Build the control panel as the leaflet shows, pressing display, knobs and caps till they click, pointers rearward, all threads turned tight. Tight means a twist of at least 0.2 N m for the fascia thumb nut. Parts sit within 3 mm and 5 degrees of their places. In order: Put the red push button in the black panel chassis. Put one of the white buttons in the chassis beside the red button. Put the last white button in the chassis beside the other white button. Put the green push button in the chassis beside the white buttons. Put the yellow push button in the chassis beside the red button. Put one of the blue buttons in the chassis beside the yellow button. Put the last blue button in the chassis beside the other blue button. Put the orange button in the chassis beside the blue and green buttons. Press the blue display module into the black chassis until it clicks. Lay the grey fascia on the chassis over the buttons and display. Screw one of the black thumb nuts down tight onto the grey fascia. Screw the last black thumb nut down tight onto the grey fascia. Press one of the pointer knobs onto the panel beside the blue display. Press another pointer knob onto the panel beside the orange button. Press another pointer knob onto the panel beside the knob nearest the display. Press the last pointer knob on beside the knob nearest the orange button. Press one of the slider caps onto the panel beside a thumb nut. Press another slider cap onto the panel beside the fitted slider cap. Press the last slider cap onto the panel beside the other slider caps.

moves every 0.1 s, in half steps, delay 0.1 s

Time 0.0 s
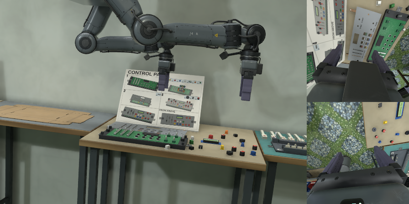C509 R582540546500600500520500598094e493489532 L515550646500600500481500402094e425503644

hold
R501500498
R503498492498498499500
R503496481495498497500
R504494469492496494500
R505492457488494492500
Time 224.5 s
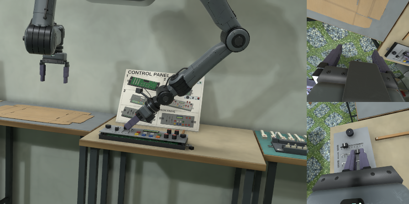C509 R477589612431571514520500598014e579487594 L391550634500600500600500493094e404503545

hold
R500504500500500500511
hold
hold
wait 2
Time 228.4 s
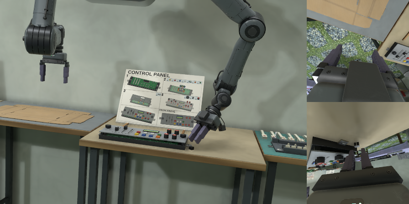C509 R546592584447571453566500425021e592475586 L391550634500600500600500493094e404503545

R502510501
R502520501500502500500
R500522500
R498518499
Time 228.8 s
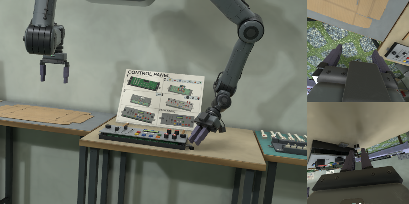C509 R547594584446571454565500424021e590477586 L391550634500600500600500493094e404503545

R498514499
R498512499
hold
R501502498
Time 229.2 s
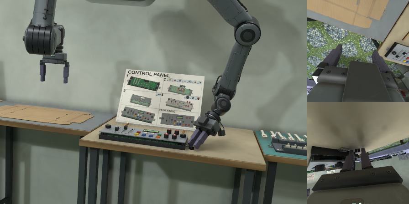C509 R546598584446571454565500424021e588479587 L391550634500600500600500493094e404503545

R501500498500500500478
R500500500
hold
hold
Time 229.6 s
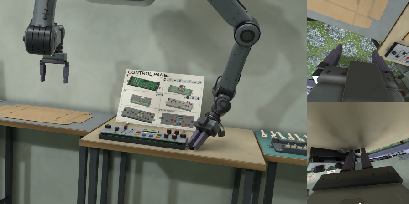C509 R546598584446570454565500424020e588480587 L391550634500600500600500493094e404503545

hold
hold
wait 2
R500486500
R500470500501498498500
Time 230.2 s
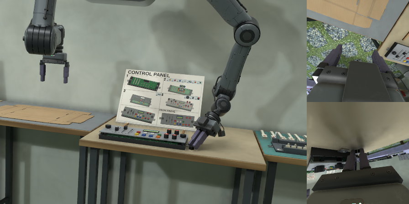C509 R546598584446571454565500424014e588480587 L391550634500600500600500493094e404503545

R503460499506486492500
R500458500514472486500
R497462501525456481500
R497470501533442476500
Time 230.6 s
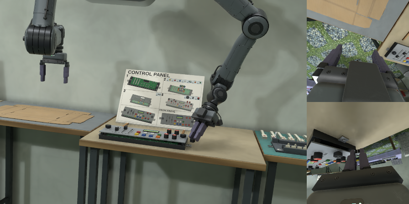C509 R546589584460578453576500435014e594472585 L391550634500600500600500493094e404503545

R491476503539434478500
R484480506543434483500
R477482509547432488500
R474486509548432494500
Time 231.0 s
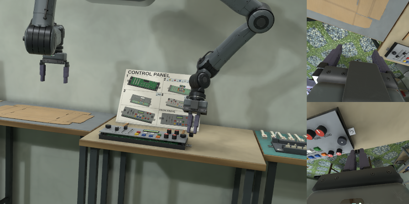C509 R544584585493595469598501480014e598466584 L391550634500600500600500493094e404503545

R470490509545438501500
R470492509540444505500
R469492510539446510500
R467494514539446514500e510484475
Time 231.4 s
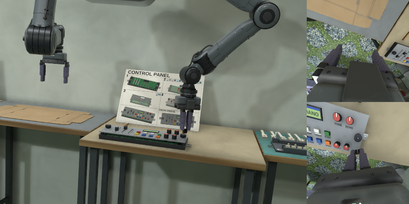C509 R537581587499600500596501527014e600463578 L391550634500600500600500493094e404503545

R464494514539442517500e506492484
R459494518541438525500
R452494521539434531500
R444496522536432536500
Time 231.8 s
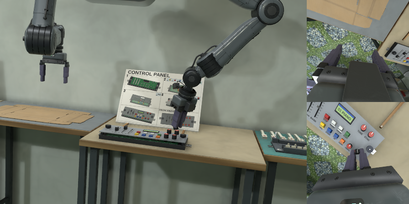C509 R528579590478595523574501567014e601461574 L391550634500600500600500493094e404503545

R432498526529432539500
R418500529523436542500
R408502532516442540500
R399506536508462527500
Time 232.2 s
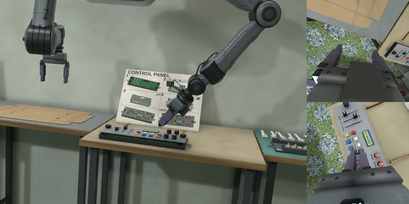C509 R511579596441578521533500594014e600464577 L391550634500600500600500493094e404503545

R395510538503480514500
R403514533
R422518527e457548536
R447520518
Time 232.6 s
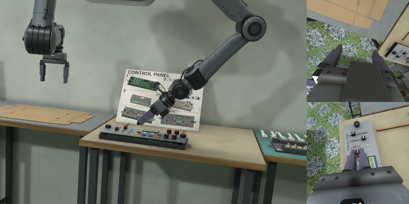C509 R492581603431571514519500598014e591476587 L391550634500600500600500493094e404503545

R468520512
R487512505
R497504501
hold
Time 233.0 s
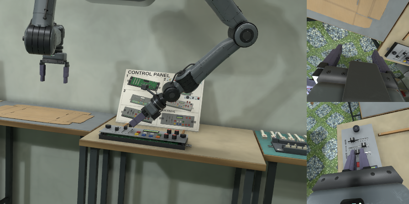C509 R483584605431571514519500598014e585482591 L391550634500600500600500493094e404503545

hold
R500504500
R500510500
R500512500
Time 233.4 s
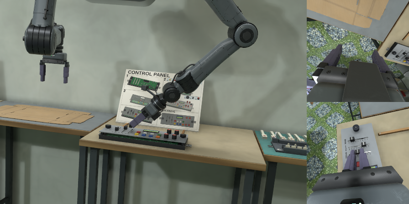C509 R483585605431571514520500598014e585482591 L391550634500600500600500493094e404503545

R500512500
R500512500
R500510500
hold
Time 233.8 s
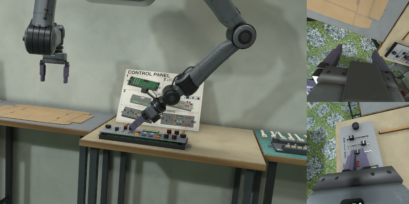C509 R483588605431571514520500598014e584483591 L391550634500600500600500493094e404503545

hold
hold
R500506500
R500512500
R500512500
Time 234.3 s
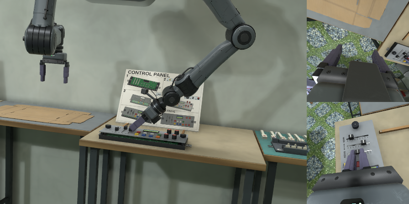C509 R483589605431571514520500598014e583484591 L391550634500600500600500493094e404503545

R503516499
R501516498
R501516498499500497500
hold
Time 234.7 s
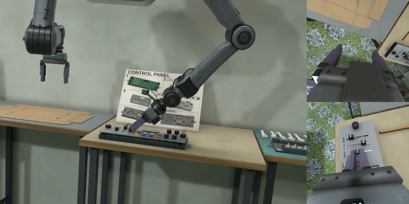C509 R483589605429569514519500598014e583484590 L391550634500600500600500493094e404503545

hold
R501506498
R501498498
R501496498
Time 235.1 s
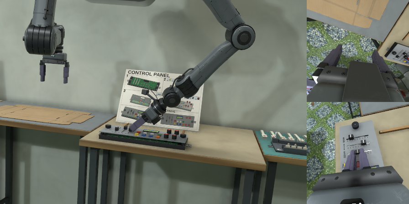C509 R483589605430570514519500598014e583484590 L391550634500600500600500493094e404503545

hold
hold
R501500498
R501504498
hold
